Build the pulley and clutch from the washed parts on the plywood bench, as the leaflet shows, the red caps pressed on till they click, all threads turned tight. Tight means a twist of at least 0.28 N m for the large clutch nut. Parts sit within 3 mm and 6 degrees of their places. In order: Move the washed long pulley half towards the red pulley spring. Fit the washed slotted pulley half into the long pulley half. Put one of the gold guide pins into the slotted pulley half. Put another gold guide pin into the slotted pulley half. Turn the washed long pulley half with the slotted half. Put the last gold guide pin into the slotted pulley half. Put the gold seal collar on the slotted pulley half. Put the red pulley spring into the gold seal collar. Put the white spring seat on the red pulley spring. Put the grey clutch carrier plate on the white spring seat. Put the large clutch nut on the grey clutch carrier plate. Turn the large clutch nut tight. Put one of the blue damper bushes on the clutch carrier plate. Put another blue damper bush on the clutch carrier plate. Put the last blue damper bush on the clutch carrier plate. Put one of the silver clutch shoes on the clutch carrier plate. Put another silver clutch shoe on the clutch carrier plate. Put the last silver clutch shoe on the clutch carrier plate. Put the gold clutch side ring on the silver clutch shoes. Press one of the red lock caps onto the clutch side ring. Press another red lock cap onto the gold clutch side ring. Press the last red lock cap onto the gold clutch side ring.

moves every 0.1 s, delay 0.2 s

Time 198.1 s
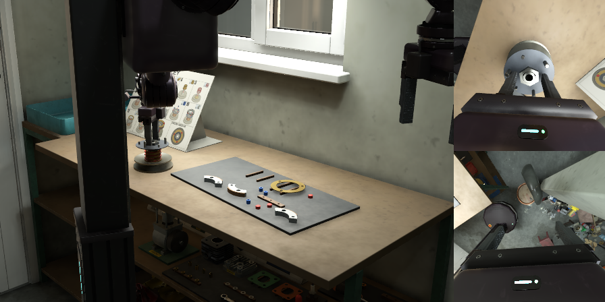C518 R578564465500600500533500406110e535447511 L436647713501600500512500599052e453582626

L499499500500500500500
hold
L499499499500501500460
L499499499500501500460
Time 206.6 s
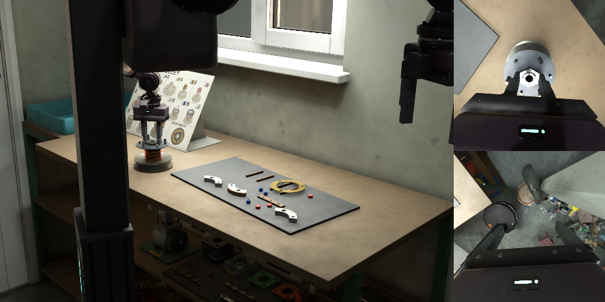C518 R578564465500600500533500406110e535447511 L435648713500600500403500524038e413562644

L499498499
L499496499500501500514e501502499
hold
hold
hold
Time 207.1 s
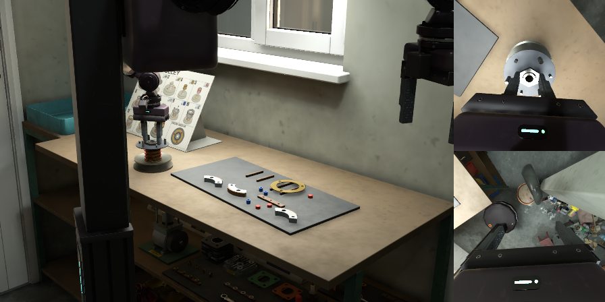C518 R578564465500600500533500406110e535447511 L435648713500600500403500524038e413562643

L499499498500496500500
L500499499500477500500
L500499500500456500500e514513493
L500500500500447500500
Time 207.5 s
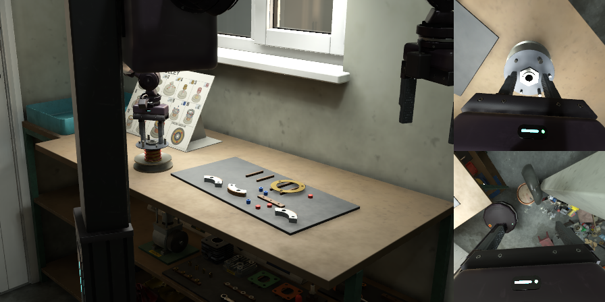C518 R578564465500600500533500406110e535447511 L435647713500600500402500518052e414563643

L500500498500446500500
L499499498500445500500e521516491
L499499499500445500500
L500500499500445500500
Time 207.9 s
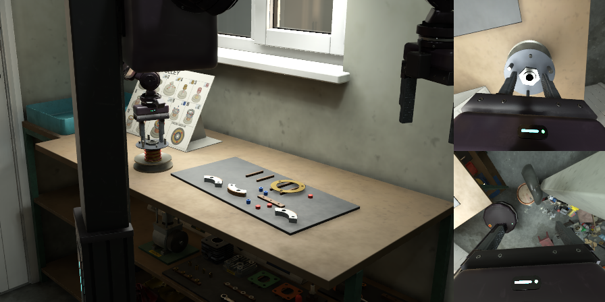C518 R578564465500600500533500406110e535447511 L435647714500600500418500442052e422570639

L500499499500445500500e526514491
L499499499500446500500
L499499499500446500500
L500500499500446501500
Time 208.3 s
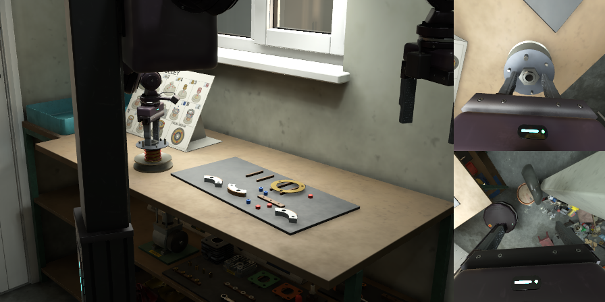C518 R578564465500600500533500406110e535447511 L435647713501600500489500401052e433576635

L500500499500445501500
L499499499500445500500
L499499500500446500500
L499499500500446500500
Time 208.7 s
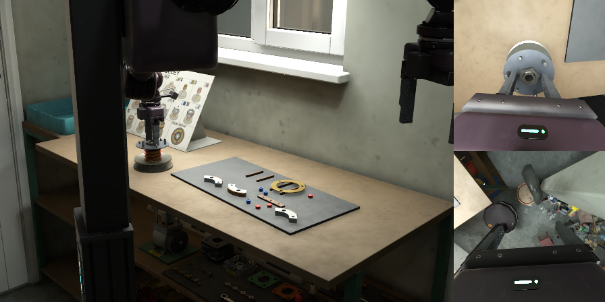C518 R578564465500600500533500406110e535447511 L435647713500600500567500425052e442580631

L499499499500446500500
L500499499500446501500
L500499500500446501500
L499500500501446500500
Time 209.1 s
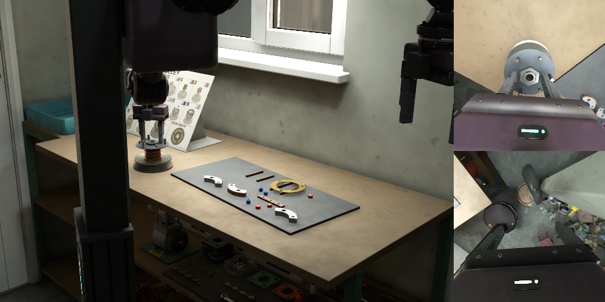C518 R578564465500600500533500406110e535447511 L435647713501600499600499500052e448581627

L499500499501450500500
L499499499500469500500
hold
L499500500500499500500
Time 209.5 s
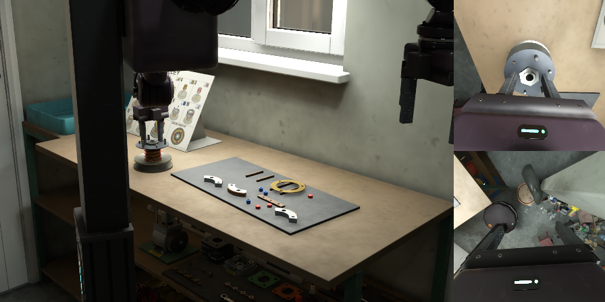C518 R578564465500600500533500406110e535447511 L436647713501600500573499569052e451582625

hold
L499499500500500500460
L499499499500500500460
L499499499500500500460
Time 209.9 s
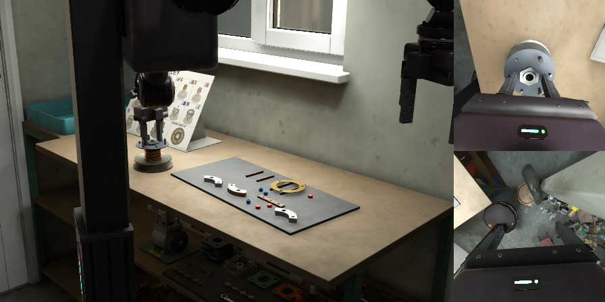C518 R578564465500600500533500406110e535447511 L436647713501600500570500572052e451582625

L499500499500501500460
L499499499500501500490
L499499499500501500490
L499499499500504500490
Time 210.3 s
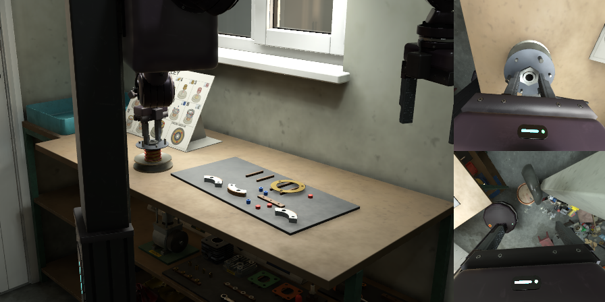C518 R578564465500600500533500406110e535447511 L435647713501600500570500572038e451582625

L499499499500524500500
L499500500500546501500
L499500500501555500500
L499499499500557500500
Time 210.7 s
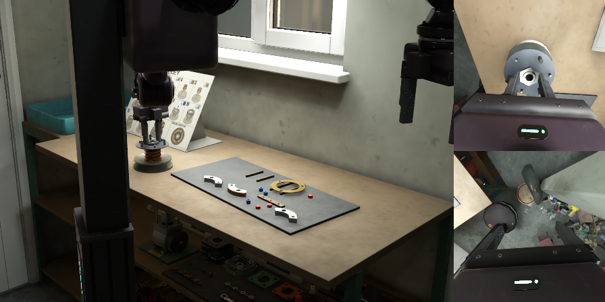C518 R578564465500600500533500406110e535447511 L435647713500600500589500545038e449581626

L500499500500558500500
L499499500500557500500
L499499500501557500500
L499499499500557500500
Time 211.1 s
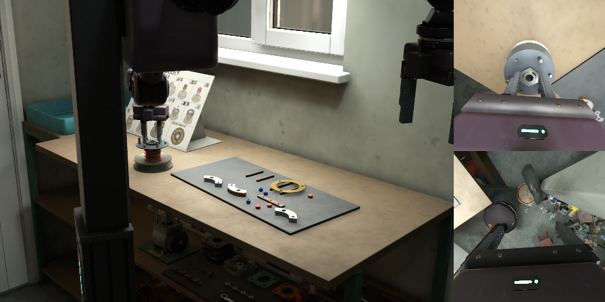C518 R578564465500600500533500406110e535447511 L435647713500600500593500464038e445581628

L499499500500557500500e480493514
L499499499500557500500
L499499500501557500500
L499499500500557500500
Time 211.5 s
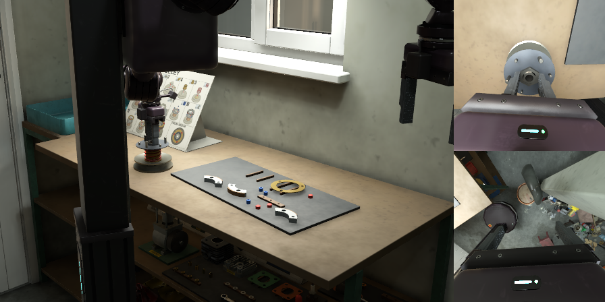C518 R578564465500600500533500406110e535447511 L435647713500600500536500407038e437578633

L499499499500557500500
L499499499500557500500e474486510
L499499498500556500500
L500499499500556500500
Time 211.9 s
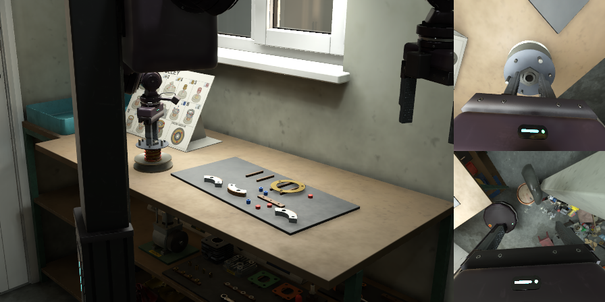C518 R578564465500600500533500406110e535447511 L435647713500600500454500411038e426573638

L500499500500556500500e480485509
L500500499500554500500
L500501500501547500500
L499502499501538499500
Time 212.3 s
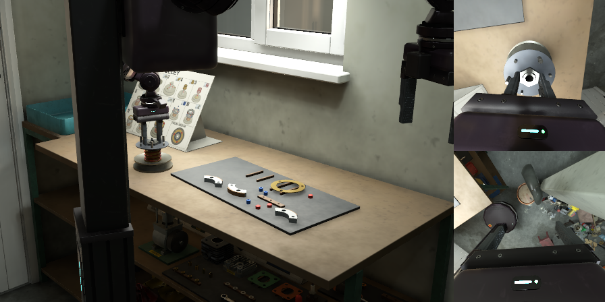C518 R578564465500600500533500406110e535447511 L435647713500600500404500473038e417566642

L499501499500529500500e493494503
L499501499500521500500
L499501499500515500500
L499501499500510500500
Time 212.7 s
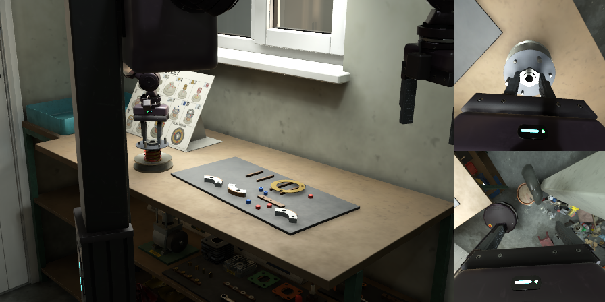C518 R578564465500600500533500406110e535447511 L435648713500600500401500516038e413562644

hold
hold
L500499500
L500497500500501500514
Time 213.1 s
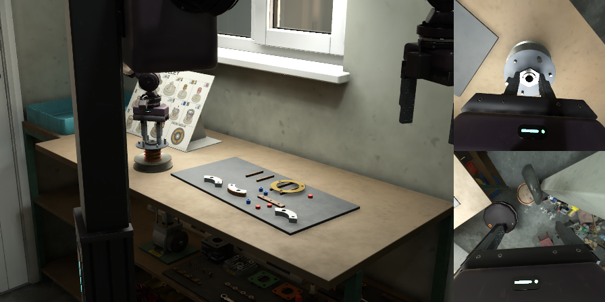C518 R578564465500600500533500406110e535447511 L435648713500600500403500524038e412562644

L499496500
hold
hold
hold
hold
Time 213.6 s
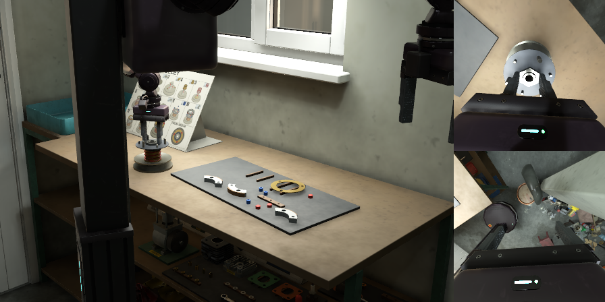C518 R578564465500600500533500406110e535447511 L435647714500600500403500525052e412561644

L500500499500496500500
L500499499500476500500
L500499499501454500500e514514491
L500499499501445500500
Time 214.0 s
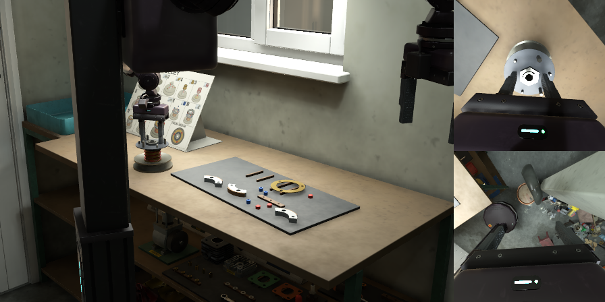C518 R578564465500600500533500406110e535447511 L435647714500600500402500518052e413562644

L500500498500443500500e520517491
L499500499500443500500
L499499499500443500500e523516491
L499499499500443500500
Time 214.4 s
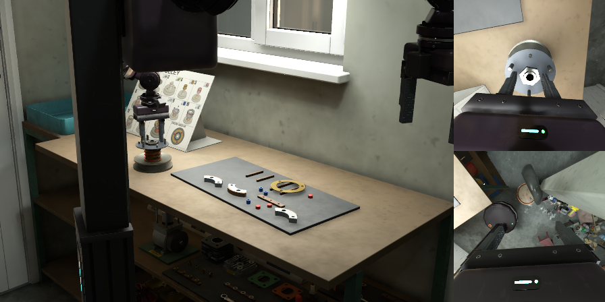C518 R578564465500600500533500406110e535447511 L436647713500600500421500439052e421570639

L500500499500443500500
L500499499500443500500e528514490
L499499499500443500500
L499500499500444500500
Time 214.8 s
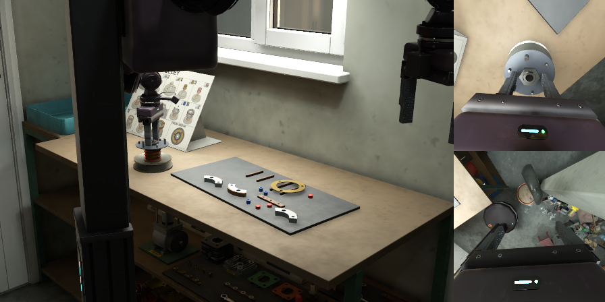C518 R578564465500600500533500406110e535447511 L435647714500600500496500400052e433576635

L500499499500444500500
L500499499500443500500
L499499499500443501500
L499499499500443501500
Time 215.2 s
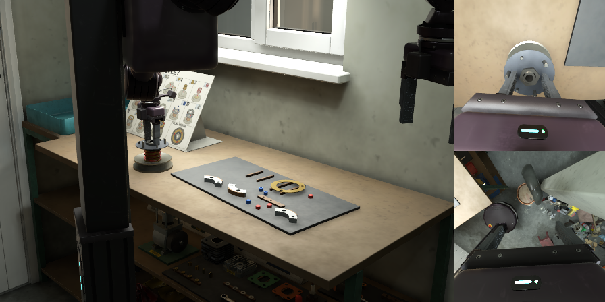C518 R578564465500600500533500406110e535447511 L436647713501600500574499433052e443580630

L499499500500444500500
L499500500500444500500
L499500499500443500500
L500499499500443500500
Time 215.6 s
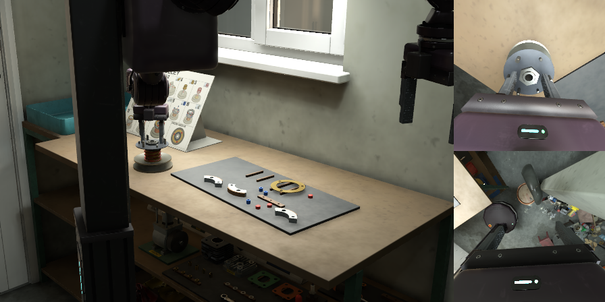C518 R578564465500600500533500406110e535447511 L435646713501600500599500513052e448581627

L500499500500444501500
L499499499500444501500
L498500499500443500500
L499500500500443500500
